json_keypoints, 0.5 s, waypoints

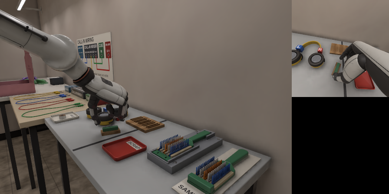R 589 -42 60, 19 29 -94, 85 -52 0, 44, tips 22 22 177, 22 112 178, 9 62 105, -14 57 94, -31 56 85. Camera 157 -544 285, 77 60 -22, 61 -79 -2
{"arm": {"points": [566.4, -76.7, 172.8, 561.5, -24.8, 60.0, 615.9, -58.3, 60.3], "thumb": [21.6, 21.6, 176.7], "index": [21.8, 111.5, 178.4], "middle": [8.8, 61.9, 105.4], "ring": [-14.1, 57.1, 94.0], "little": [-30.5, 55.5, 85.0]}}

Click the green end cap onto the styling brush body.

{"arm": {"points": [566.4, -76.5, 146.0, 562.0, -24.0, 33.5, 616.4, -57.7, 33.9], "thumb": [21.6, 21.3, 176.7], "index": [21.8, 111.7, 178.4], "middle": [8.8, 61.9, 105.5], "ring": [-14.1, 57.1, 94.1], "little": [-30.2, 55.5, 85.0]}}
